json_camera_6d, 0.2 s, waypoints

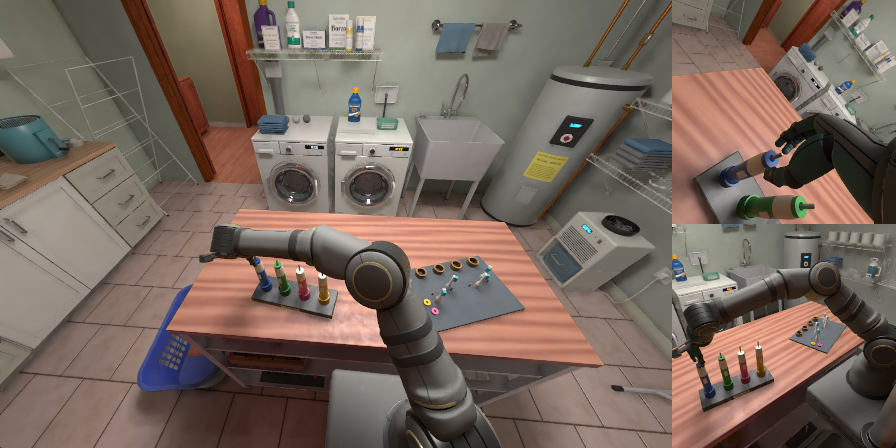R -239 100 670, 0 73 69, -5 -69 73, 29, tips 12 18 105, 20 60 105, 5 60 106. Base. Camera 723, 0 -73 -68
{"arm": {"position": [-0.239, 0.100, 0.670], "rotation": [-0.999, 0.033, -0.038, -0.050, -0.685, 0.726], "gripper": 0.029, "thumb": [0.012, 0.018, 0.105], "index": [0.020, 0.060, 0.105], "middle": [0.005, 0.060, 0.106]}, "base": [0.000, 0.000, 0.000]}

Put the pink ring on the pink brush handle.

{"arm": {"position": [-0.199, 0.078, 0.649], "rotation": [-0.996, -0.068, 0.059, 0.089, -0.683, 0.725], "gripper": 0.030, "thumb": [0.013, 0.018, 0.105], "index": [0.020, 0.060, 0.105], "middle": [0.005, 0.060, 0.106]}, "base": [0.000, 0.000, 0.000]}
